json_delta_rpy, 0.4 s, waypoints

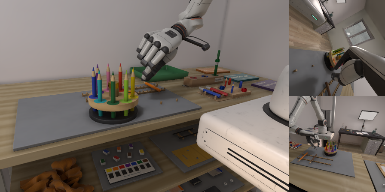R 509 99 101, 23 47 -85, -57 78 27, 4, tips 22 48 176, 23 85 178, 9 61 105, -14 57 94, -30 55 84. Base. Camera -51 464 273, 79 -50 -35, -52 -85 4

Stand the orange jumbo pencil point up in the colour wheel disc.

{"arm": {"position": {"x": 52.5, "y": -44.2, "z": -16.1}, "rotation": {"roll": -17.2, "pitch": 18.1, "yaw": -16.9}, "thumb": {"thumb_x": 0.1, "thumb_y": 0.3, "thumb_z": 0.0}, "index": {"index_x": -0.1, "index_y": 0.2, "index_z": 0.0}, "middle": {"middle_x": 0.1, "middle_y": 0.1, "middle_z": -0.2}, "ring": {"ring_x": -0.1, "ring_y": 0.2, "ring_z": -0.5}, "little": {"little_x": 0.0, "little_y": 0.5, "little_z": -0.3}}}
